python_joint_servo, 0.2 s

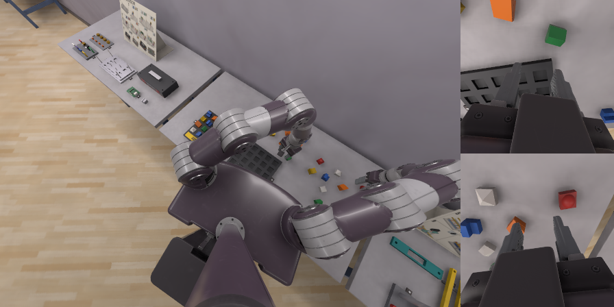R joints 41 72 3 69 0 36 -45, 438 -517 87, 0 0 -100, 7 -100 0, 48. L joints -39 58 19 77 0 26 7, 408 -93 91, 0 0 -100, -53 -85 0, 48. Torso joints 885. Base. Camera -7 23 885, 32 17 -93, 47 -88 0
right.servo_j([0.716, 1.262, 0.053, 1.209, 0.003, 0.620, -0.784])
right.gripper.move(0.048)
left.servo_j([-0.680, 1.014, 0.327, 1.352, 0.004, 0.450, 0.118])
left.gripper.move(0.048)
torso.move(0.885)
base.move(0.000, 0.000, 0.000)

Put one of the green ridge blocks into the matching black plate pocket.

right.servo_j([0.772, 1.476, -0.043, 0.917, -0.002, 0.787, -0.845])
left.servo_j([-0.727, 1.172, 0.259, 1.169, 0.009, 0.537, 0.109])
